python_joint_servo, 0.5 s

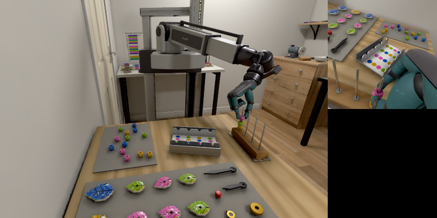R joints -35 79 146 -44 -81 134, 667 254 89, 42 6 -90, 13 -99 0, 0, tips 15 33 121, 16 61 122, 7 33 70, -8 29 64, -17 31 56. Torso joints 683. Camera 1247 -14 372, -92 -3 -40, -2 100 -2
arm.servo_j([-0.607, 1.380, 0.146, -0.775, -1.407, 2.344])
arm.gripper.move(0.000)
arm.move_thumb(0.015, 0.033, 0.121)
arm.move_index(0.016, 0.061, 0.122)
arm.move_middle(0.007, 0.033, 0.070)
arm.move_ring(-0.008, 0.029, 0.064)
arm.move_little(-0.017, 0.031, 0.056)
torso.move(0.683)

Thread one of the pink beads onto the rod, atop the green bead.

arm.servo_j([-0.607, 1.373, 0.147, -0.774, -1.403, 2.347])
arm.move_thumb(0.015, 0.035, 0.121)
arm.move_index(0.017, 0.057, 0.121)
arm.move_middle(0.007, 0.033, 0.069)
arm.move_little(-0.016, 0.031, 0.057)
